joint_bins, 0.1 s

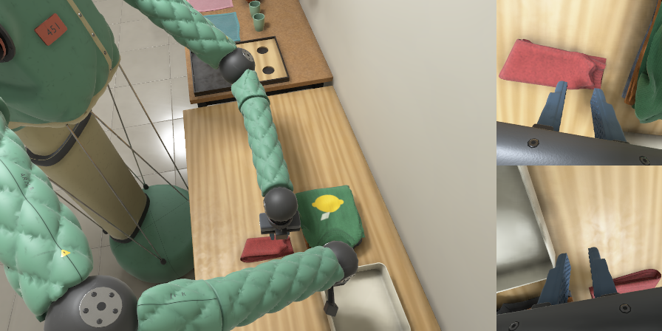R joints 76 39 -112 76 89 -67 -75, 820 -328 119, -16 -7 -99, -90 -40 17, 24. L joints 46 6 -74 78 45 -89 174, 701 -188 95, 0 0 -100, 95 30 0, 30. Torso joints 930. Base. Camera 761 -579 1073, -18 53 -83, 97 23 -6

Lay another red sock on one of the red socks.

128 128 128 128 128 128 128 55 124 127 132 129 122 125 128 90 128 128 128 128
